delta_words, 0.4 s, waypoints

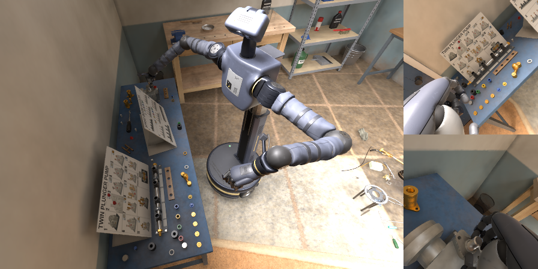R -469 974 1341, -11 99 -5, -47 -1 88, 13, tips 17 28 106, 18 67 107, 6 45 62, -11 43 56, -22 42 51. L 114 707 336, 0 100 0, 100 0 2, 23, tips 17 -21 106, 16 -73 108, 6 -44 74, -10 -40 66, -21 -39 60. Base. Camera 1860, -3 77 63, 100 4 0

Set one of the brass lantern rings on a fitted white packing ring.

R up 2 away 1 open 4t500497500i500502500m500498508r500499505l500499503 L right 0 open 1t500500500i500500500m500500500r500500500l500500500 B500500500
